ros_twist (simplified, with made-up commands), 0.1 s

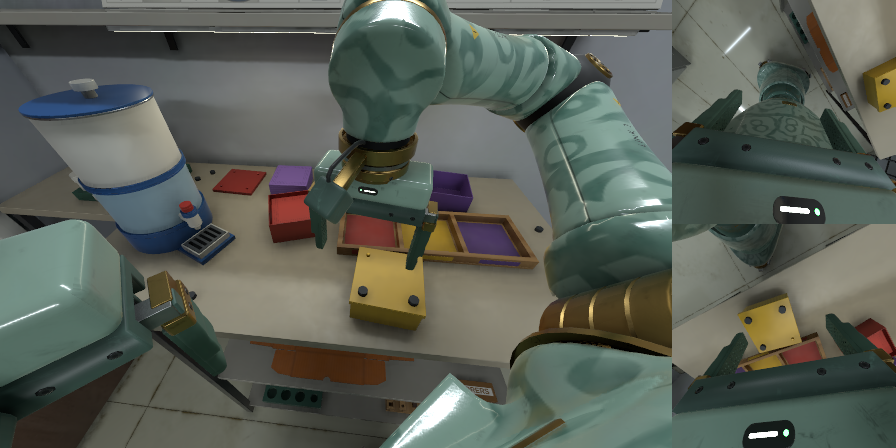R 329 -198 176, 0 0 -100, 79 61 0, 110. L 281 51 227, 0 0 -100, 0 -100 0, 110. Base. Head -35 43. Camera 180 -48 412, 60 -42 -68, -57 -82 0

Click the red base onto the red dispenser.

right_twist: {linear: {x: 0.000, y: 0.000, z: 0.000}, angular: {x: 0.00, y: 0.00, z: 0.00}}
right_gripper: {position: 0.110}
left_twist: {linear: {x: 0.000, y: 0.000, z: 0.000}, angular: {x: 0.00, y: 0.00, z: 0.00}}
left_gripper: {position: 0.110}
cmd_vel: {linear: {x: 0.010, y: 0.012}, angular: {z: 0.00}}
head: {pan: 0.00, tilt: 0.00}
